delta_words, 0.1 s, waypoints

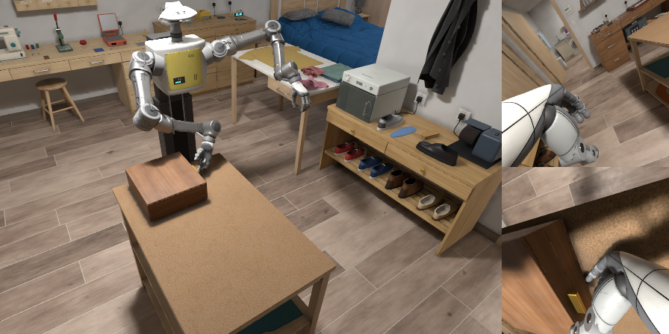R -250 978 1329, -27 3 -96, 3 100 2, 54, tips 11 3 134, 16 99 135, 7 47 80, -11 44 71. L 301 861 1768, 0 99 -11, -65 9 76, 50, tips 13 -18 134, 25 -83 136, 7 -83 135, -11 -84 131. Base. Camera 1054, 1 59 81, 100 -2 0

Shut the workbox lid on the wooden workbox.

R right 15 up 25 away 28 tipaway 0t500499500i500500500m500500500r500500500 L right 0 close 1t500500500i501500500m500499500 B500500500
